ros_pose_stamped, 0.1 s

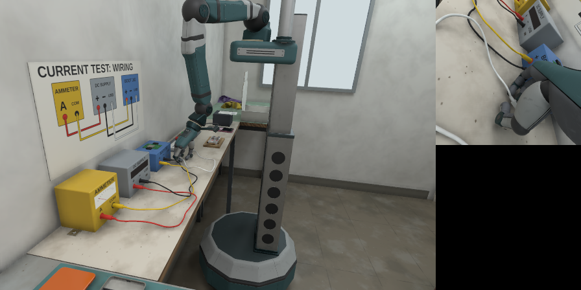R 295 330 -3, 7 -5 -100, 50 86 0, 7, tips 18 31 106, 18 63 107, 7 44 74. Base. Camera 7 1261 412, 15 -93 -33, -98 -17 4
pose: {position: {x: 0.2946, y: 0.3296, z: -0.0035}, orientation: {x: 0.260, y: 0.965, z: -0.014, w: 0.042}}
gripper: {position: 0.0075}
thumb: {thumb_x: 0.0176, thumb_y: 0.0309, thumb_z: 0.1062}
index: {index_x: 0.0181, index_y: 0.0632, index_z: 0.1073}
middle: {middle_x: 0.0065, middle_y: 0.0436, middle_z: 0.0741}
base: {forward: 0.0000, left: 0.0000, turn_left: 0.000}

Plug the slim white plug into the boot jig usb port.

pose: {position: {x: 0.2986, y: 0.3286, z: -0.0016}, orientation: {x: 0.264, y: 0.963, z: -0.014, w: 0.042}}
gripper: {position: 0.0076}
thumb: {thumb_x: 0.0174, thumb_y: 0.0306, thumb_z: 0.1068}
index: {index_x: 0.0182, index_y: 0.0629, index_z: 0.1072}
middle: {middle_x: 0.0065, middle_y: 0.0437, middle_z: 0.0748}
